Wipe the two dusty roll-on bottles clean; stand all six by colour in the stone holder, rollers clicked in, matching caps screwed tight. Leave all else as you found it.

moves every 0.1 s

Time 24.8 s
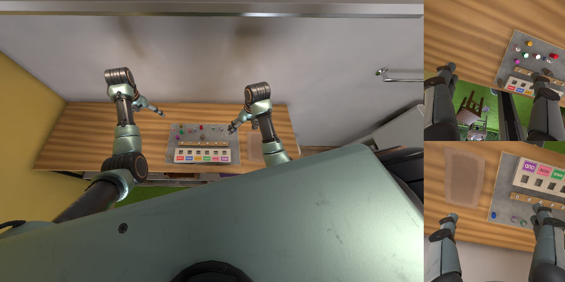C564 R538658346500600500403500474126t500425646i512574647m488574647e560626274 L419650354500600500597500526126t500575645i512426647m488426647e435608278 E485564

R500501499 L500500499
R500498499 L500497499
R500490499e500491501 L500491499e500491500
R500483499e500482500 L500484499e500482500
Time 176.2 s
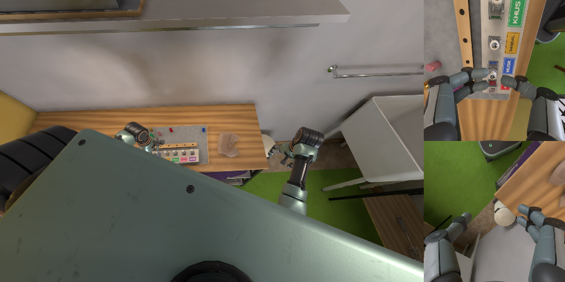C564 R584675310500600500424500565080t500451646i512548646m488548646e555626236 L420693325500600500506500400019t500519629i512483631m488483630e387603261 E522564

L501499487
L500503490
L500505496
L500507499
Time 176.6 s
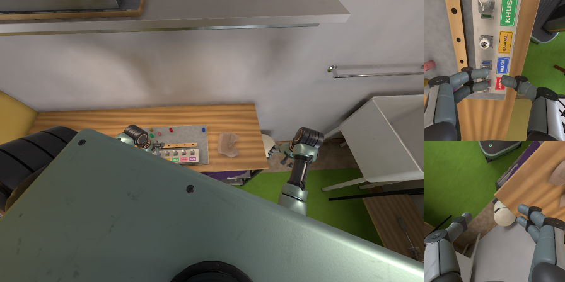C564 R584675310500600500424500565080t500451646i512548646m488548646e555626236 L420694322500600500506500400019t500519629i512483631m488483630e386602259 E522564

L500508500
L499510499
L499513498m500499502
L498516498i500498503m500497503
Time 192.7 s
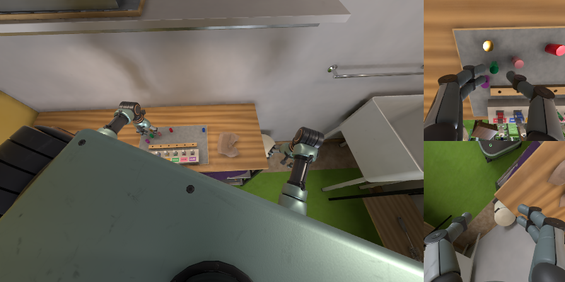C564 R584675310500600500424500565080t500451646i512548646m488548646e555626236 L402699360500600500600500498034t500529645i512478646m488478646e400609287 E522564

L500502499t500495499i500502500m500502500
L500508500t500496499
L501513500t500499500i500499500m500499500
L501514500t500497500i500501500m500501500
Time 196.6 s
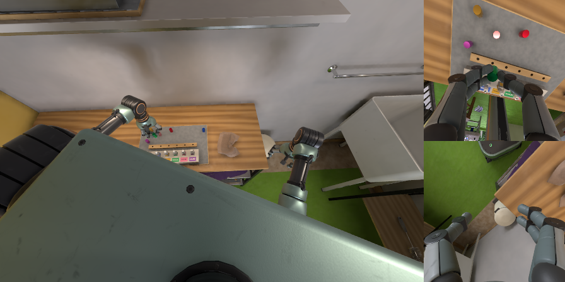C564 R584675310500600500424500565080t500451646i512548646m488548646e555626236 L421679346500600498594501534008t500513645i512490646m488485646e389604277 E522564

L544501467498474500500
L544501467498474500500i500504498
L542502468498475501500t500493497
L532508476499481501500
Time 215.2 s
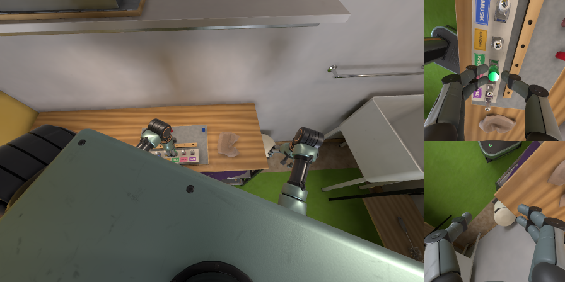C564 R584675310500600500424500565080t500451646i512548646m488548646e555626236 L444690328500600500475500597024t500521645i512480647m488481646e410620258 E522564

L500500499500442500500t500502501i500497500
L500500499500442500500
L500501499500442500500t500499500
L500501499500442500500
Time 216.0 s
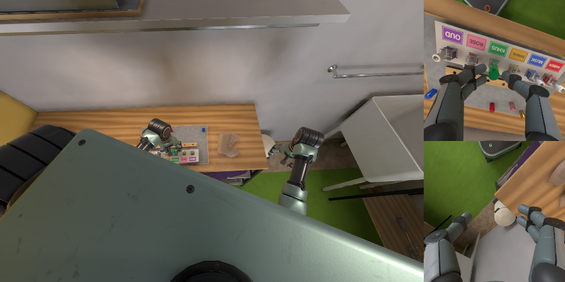C564 R584675310500600500424500565080t500451646i512548646m488548646e555626236 L444690328500600500407500462026t500522645i512478647m488479646e410620258 E522564

L500501499501443500500
L500501498500461500500
L500500498500484500500
L500500499500497500500
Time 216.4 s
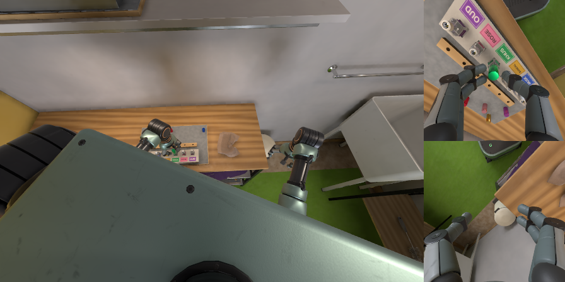C564 R584675310500600500424500565080t500451646i512548646m488548646e555626236 L444690328500600500434500425026t500522645i512478647m488479646e409620257 E522564

L500501500
Lt500498500i500502500m500502500
Lt500496500i500505500m500505500
Lt500496500
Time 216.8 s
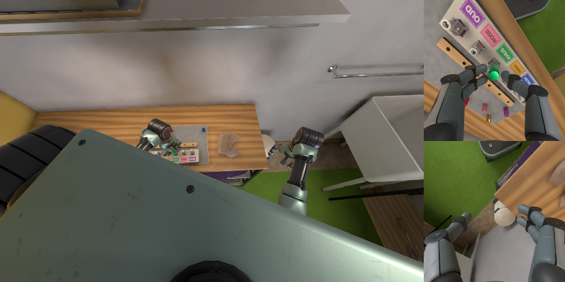C564 R584675310500600500424500565080t500451646i512548646m488548646e555626236 L444690328500600500434500425021t500519645i512481647m488482647e410620257 E522564

Lt500496500i500505500m500505500
Lt500496500i500505500m500505500
Lt500496500i500505500m500505500
Lt500496500i500505500m500505500
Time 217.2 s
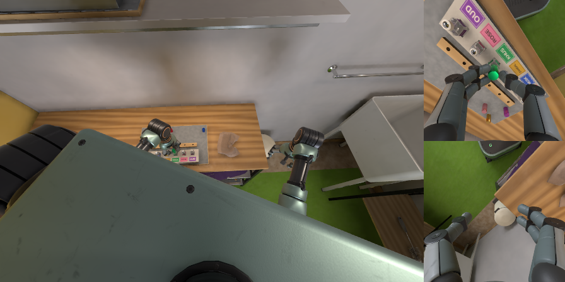C564 R584675310500600500424500565080t500451646i512548646m488548646e555626236 L444690328500600500434500425013t500516645i512486647m488487647e410620257 E522564

Lt500501500i500501500m500505500
Lt500497499i500503499m500502499
Lt500484493i500512495m500510495
L500501499t500473486i500520491m500518491
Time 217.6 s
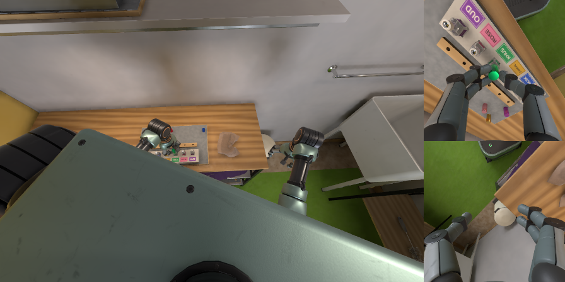C564 R584675310500600500424500565080t500451646i512548646m488548646e555626236 L444690328500600500434500425010t500515645i512487647m488489646e410620257 E522564

Lt500478489i500517493m500516493
Li500517493m500516493
Li500517492
Lt500479489i500518492m500517492
hold
Lt500478489i500519492m500518492
L500500499500502500500t500477488i500519491
L500501499500519500500i500520491m500519491
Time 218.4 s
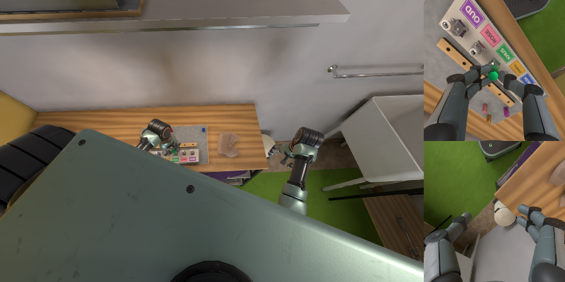C564 R584675310500600500424500565080t500451646i512548646m488548646e555626236 L444690328500600500433500426008t500513645i512488646m488489646e410620257 E522564

L500501500500541500500t500476487
L500501500500553500500t500475486i500521490m500520490
L500501500500557500500t500474485i500523489m500518491
L500501499500544500500t500479489i500521491m500511495
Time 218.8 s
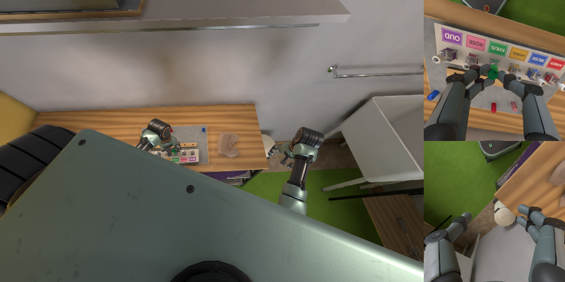C564 R584675310500600500424500565080t500451646i512548646m488548646e555626236 L444690328500600500401500486003t500512644i512485647m488498643e410620258 E522564

L500501499500521500500t500477487i500526487m500505498
Lt500481490i500526488m500503499
Lt500484492i500524489m500501500
Lt500485493i500523490
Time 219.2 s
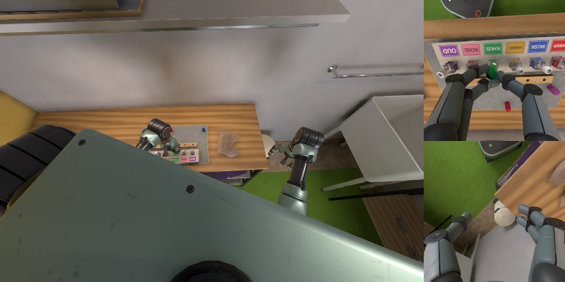C564 R584675310500600500424500565080t500451646i512548646m488548646e555626236 L444690328500600500400500504000t500510643i512484648m488503640e409620258 E522564

Lt500493497i500511496
Lt500500499i500501500m500499500
Lt500501500i500499500m500498500
Lt500502500i500498500m500496501
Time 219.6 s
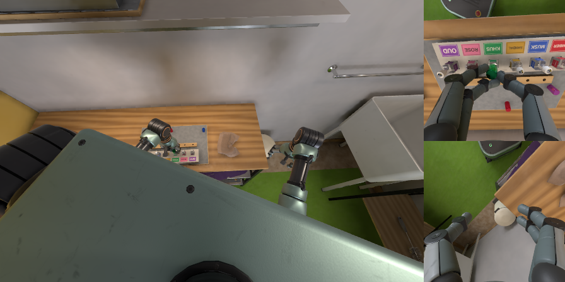C564 R584675310500600500424500565080t500451646i512548646m488548646e555626236 L444690328500600500400500504002t500512644i512482648m488503640e409620258 E522564

Lt500503500i500497499m500494501
Lt500510501i500493499m500481504
Lt500510501i500492498m500473505
Lt500509501m500470506
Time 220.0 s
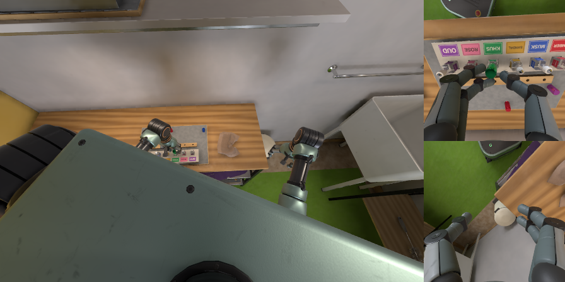C564 R584675310500600500424500565080t500451646i512548646m488548646e555626236 L444690328500600500400500504020t500520645i512476647m488489643e410620258 E522564

Li500499500m500484504
Lm500496502
Li500502500
Lt500501500i500502500m500503500
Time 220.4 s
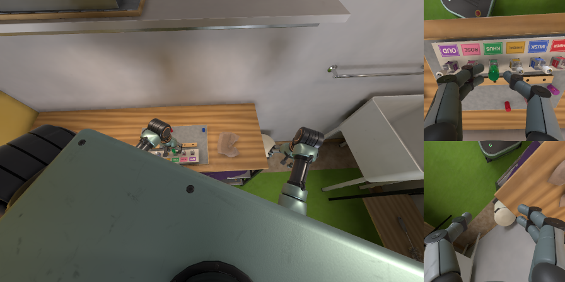C564 R584675310500600500424500565080t500451646i512548646m488548646e555626236 L444690328500600500400500504033t500524645i512475647m488474647e410620258 E522564

hold
hold
L500493500
L499481501500498500500
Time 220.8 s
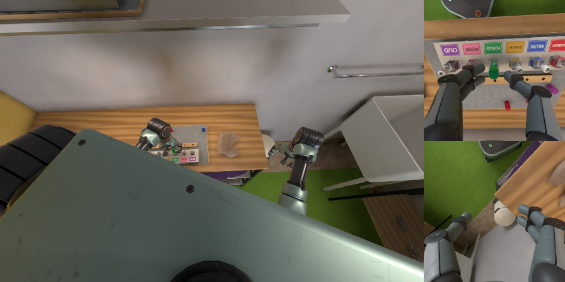C564 R584675310500600500424500565080t500451646i512548646m488548646e555626236 L444688328500600500400500504032t500525645i512476647m488476647e409620258 E522564

L496478511500485500500
L492485525500466500500
L490493535500454500500
L489498538500450500500
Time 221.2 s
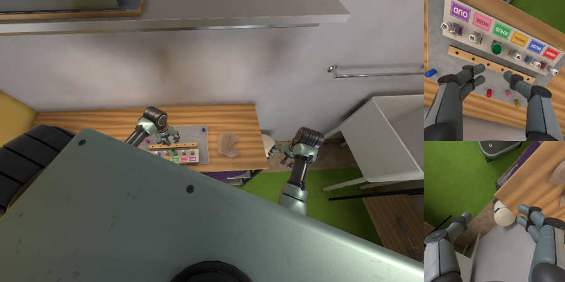C564 R584675310500600500424500565080t500451646i512548646m488548646e555626236 L441682339500600500411500454032t500525645i512476647m488476647e405617267 E522564

L489500539500448500500
L489500538500448500500
L488500538501449500500
L488500538501449500500
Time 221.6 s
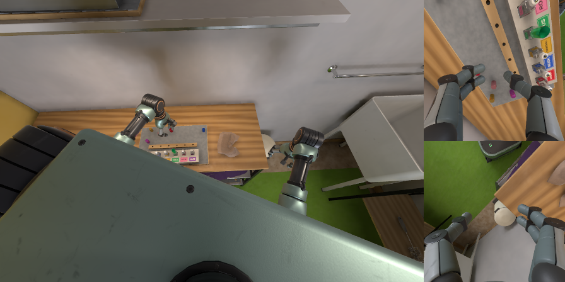C564 R584675310500600500424500565080t500451646i512548646m488548646e555626236 L436682356500600500468500405032t500525645i512476647m488476647e408617280 E522564

L488503538500448500500
L489507537500449500500
L492519528501462501500
L497534513501481501500
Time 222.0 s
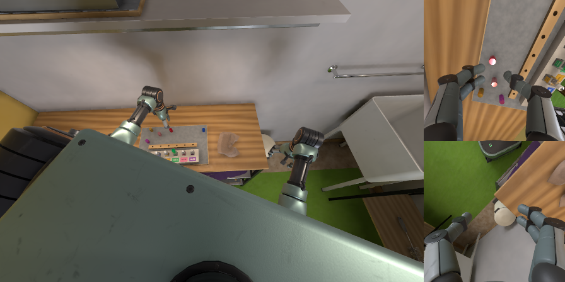C564 R584675310500600500424500565080t500451646i512548646m488548646e555626236 L432688370500600500530500404032t500525645i512476647m488476647e415616292 E522564

L499539503501493500500
L500531499
L500520499
hold
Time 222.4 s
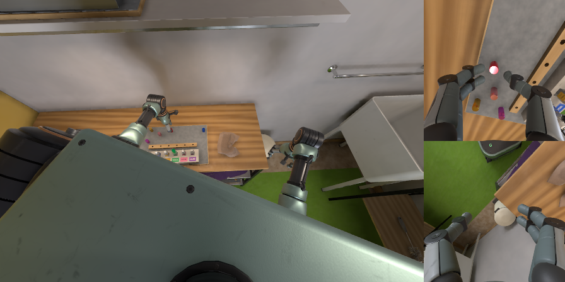C564 R584675310500600500424500565080t500451646i512548646m488548646e555626236 L432699370500600500532500405032t500525645i512476647m488476647e421617295 E522564

L500502499
hold
hold
hold
hold
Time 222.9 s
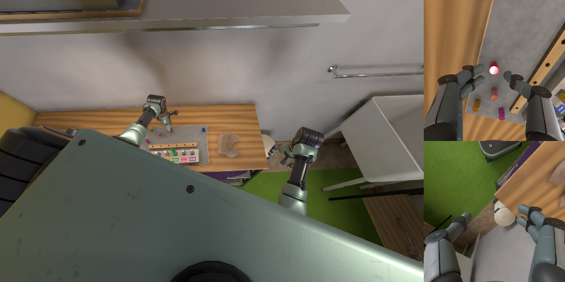C564 R584675310500600500424500565080t500451646i512548646m488548646e555626236 L432699370500600500532500405032t500525645i512476647m488476647e421617295 E522564

L500507499
L501513499
L501514498
L500512499
